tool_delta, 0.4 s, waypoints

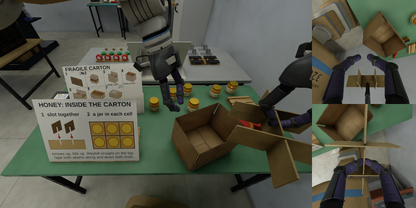R 262 226 161, 7 100 -4, 93 -8 -37, 0, tips 0 -7 145, 0 6 146. L 61 253 243, 36 91 -23, 43 6 90, 14, tips 0 16 146, 0 -15 146. Base. Camera 627, 0 72 69, 100 0 0

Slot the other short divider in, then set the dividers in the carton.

R599427564500503472500t500521488i500469480 L499499500500500500501t500500500i500500500
